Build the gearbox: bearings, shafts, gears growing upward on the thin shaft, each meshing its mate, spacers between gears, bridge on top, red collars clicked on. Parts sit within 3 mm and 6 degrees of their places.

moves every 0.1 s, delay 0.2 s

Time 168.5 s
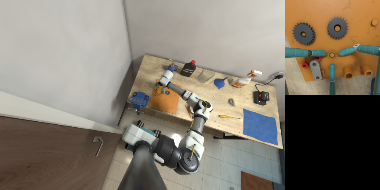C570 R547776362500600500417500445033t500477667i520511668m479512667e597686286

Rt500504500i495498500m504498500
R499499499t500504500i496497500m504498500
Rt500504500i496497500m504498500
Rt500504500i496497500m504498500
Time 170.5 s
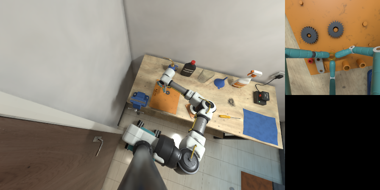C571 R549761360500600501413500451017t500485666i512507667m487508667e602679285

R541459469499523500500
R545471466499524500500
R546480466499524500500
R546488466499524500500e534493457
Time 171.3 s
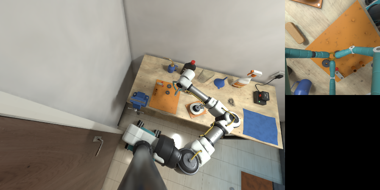C570 R578743340500600500400500505017t500485666i512507667m487508667e625671261

R546499465499524500500
R547499465499524499500
R549499464499524499500
R552498462499523499500
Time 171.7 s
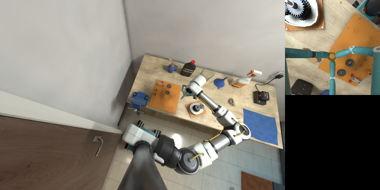C570 R594743328500600500405499533017t500485666i512507667m487508667e633671245

R554499460499523500500
R555500458499522500500t500504497i496498498m504496497e511489444
R553502460500520500500
R540509469500514499500
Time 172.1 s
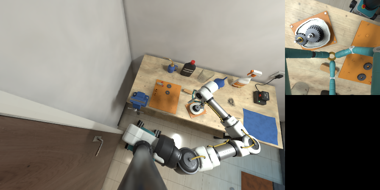C570 R613743315500600500418500557017t500485666i512507667m486507667e637668227

R525516481500508499500
R510515492t500503499i497498499m504498498
Rt500502499i498498499m503498498
hold
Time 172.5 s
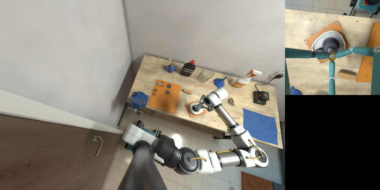C570 R624748308500600500426500567017t500485666i512507667m486507667e638668218

hold
R498504500
R498509501
R498513501
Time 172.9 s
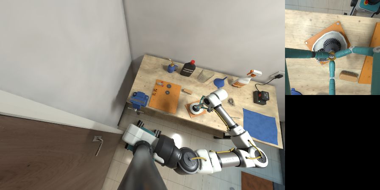C570 R624748307500600500426500567017t500485666i513507667m486507667e638668217

R498514500
R499515500
R499516500
R499516500
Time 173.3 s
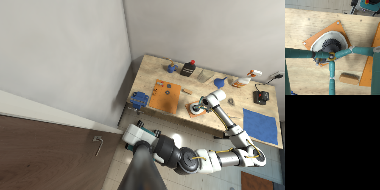C570 R624754308500600500426500567017t500485666i513507667m486507667e638670218

R498514499
R498509499
R498504500501500500500
hold
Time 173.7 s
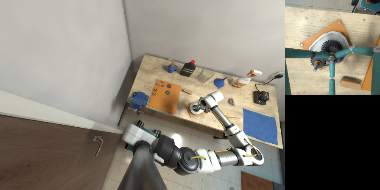C570 R624759308500600500426500567017t500485666i513507667m486507667e637672218

R499500499i497498499
R499500499t500503499i496498498m504498498
Rt500504499i495497498
Rt500502499i498498499m502499499
R498499499t500499500i500499500m500499500
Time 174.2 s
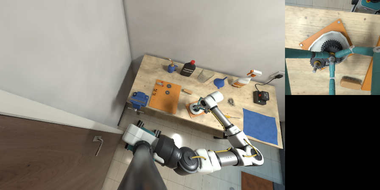C570 R624759308500600501426500567017t500485665i513507667m486507667e637672218

R499494499i501500500m499500500
R500487499t500498500i502501500m498501500
R501474499t500497500i503502500m497502500
R500461499t500495501i506504500m495504500
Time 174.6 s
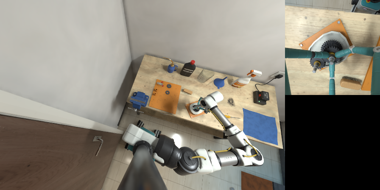C570 R624758308500600500426500567018t500484665i513507667m486507667e637671217

R499453499e503482497
R499453499t500497502m498502501
R498463499t500498501
R498478500
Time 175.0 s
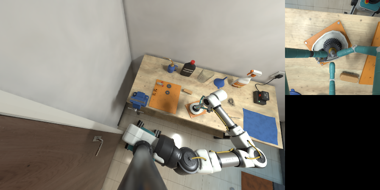C570 R625746308500600501426500567030t500479666i519511667m481511667e638666216

hold
hold
hold
hold
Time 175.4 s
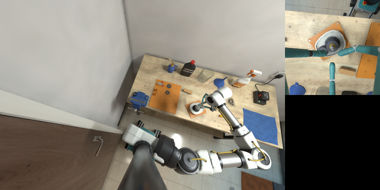C570 R625739308500600500426500567031t500478667i519511667m481511668e638665217

Rt500499501i500501501m499501501
Rt500491510i507504510m493505510
Rt500468526i526515526m474516526
Rt500444530i548528530m452528530
Rt500445520i553531520m447530519
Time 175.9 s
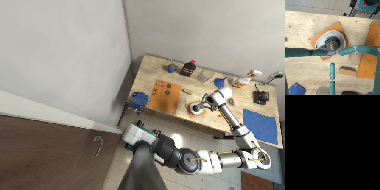C570 R625739308500600500426500567056t500464681i529517680m471517681e638665217

Ri535520506
Rt500483499i515509499m484509499
hold
Rt500495499
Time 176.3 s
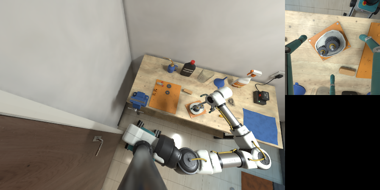C570 R625739308500600500426500567175t500408700i582547700m418547700e638665217

R497498501t500503500i497498500m503498500
R489496509500502500500t500510500i492495500m508495500
R479493521500505500500t500512500i489493500m511494500
R467494534500508500500t500512500i490494500m510494500
